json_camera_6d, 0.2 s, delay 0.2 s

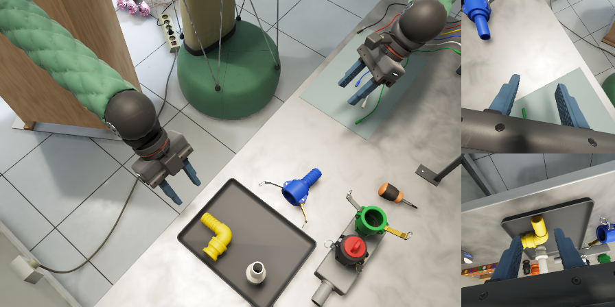R -95 76 802, 40 70 60, 66 -67 34, 46. L 281 -149 900, -53 59 61, -20 -78 59, 52. Camera 844, 0 -46 -89
{"right": {"position": [-0.095, 0.076, 0.802], "rotation": [-0.639, -0.259, 0.724, 0.659, -0.671, 0.341], "gripper": 0.046}, "left": {"position": [0.281, -0.149, 0.900], "rotation": [-0.826, -0.190, -0.531, -0.198, -0.784, 0.588], "gripper": 0.052}}

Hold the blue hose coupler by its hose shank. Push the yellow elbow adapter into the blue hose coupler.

{"right": {"position": [-0.073, 0.112, 0.818], "rotation": [-0.604, -0.175, 0.777, 0.647, -0.677, 0.350], "gripper": 0.046}, "left": {"position": [0.238, -0.039, 0.888], "rotation": [-0.559, -0.033, -0.828, -0.583, -0.695, 0.421], "gripper": 0.052}}
